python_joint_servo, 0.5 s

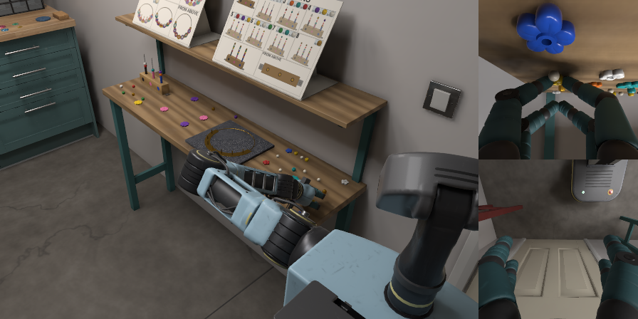R joints 66 110 -29 136 124 -109 -54, 250 -350 1072, 0 0 -100, 0 100 0, 112, tips 19 -66 131, 19 66 131, -19 66 131, -19 -66 131. L joints 45 96 -78 108 -152 12 153, 504 470 827, 79 -2 -62, 3 100 0, 9, tips 18 12 130, 19 -14 131, -19 -5 128, -19 7 128. Torso joints 636. Base. Camera -382 -91 1706, 56 59 -58, 72 -69 1
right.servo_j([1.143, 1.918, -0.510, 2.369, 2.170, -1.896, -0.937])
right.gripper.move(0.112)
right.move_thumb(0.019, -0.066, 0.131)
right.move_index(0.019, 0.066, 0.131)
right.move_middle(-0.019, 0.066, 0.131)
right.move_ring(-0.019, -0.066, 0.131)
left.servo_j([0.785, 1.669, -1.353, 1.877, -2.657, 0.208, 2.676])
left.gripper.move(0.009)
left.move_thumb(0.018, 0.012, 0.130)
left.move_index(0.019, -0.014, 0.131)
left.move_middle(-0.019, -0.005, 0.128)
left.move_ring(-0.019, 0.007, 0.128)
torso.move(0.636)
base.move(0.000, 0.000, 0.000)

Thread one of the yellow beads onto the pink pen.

right.servo_j([1.144, 1.919, -0.511, 2.369, 2.170, -1.896, -0.938])
left.servo_j([0.794, 1.715, -1.280, 1.950, -2.546, 0.288, 2.613])
left.gripper.move(0.000)
left.move_thumb(0.019, 0.009, 0.130)
left.move_index(0.019, -0.008, 0.129)
